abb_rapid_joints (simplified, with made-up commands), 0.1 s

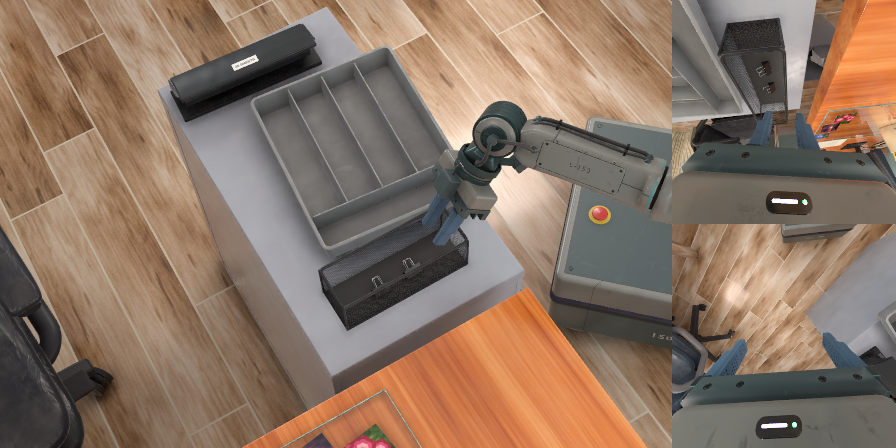R joints 25 0 90 0 -115 0, 600 -239 240, 0 0 -100, 0 100 0, 110. L joints -13 30 109 -2 -76 48, 447 490 161, 37 45 -81, -61 78 15, 32. Torso joints 875. Camera 235 1351 1723, 21 -46 -86, -96 -27 -8
T_ROB_R: MoveAbsJ [25.3,0.0,90.2,-0.1,-115.4,0.0], v10, fine, tool0;
T_ROB_R: g_MoveTo 110.0;
T_ROB_L: MoveAbsJ [-12.9,30.1,109.3,-2.2,-76.5,47.9], v10, fine, tool0;
T_ROB_L: g_MoveTo 32.1;
Set_torso [875.1];

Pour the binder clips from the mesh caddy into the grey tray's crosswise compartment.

T_ROB_R: MoveAbsJ [25.4,0.0,90.1,-0.1,-115.3,0.0], v10, fine, tool0;
T_ROB_L: MoveAbsJ [-18.6,26.1,108.9,-8.8,-67.3,57.9], v300, fine, tool0;
T_ROB_L: g_MoveTo 32.0;
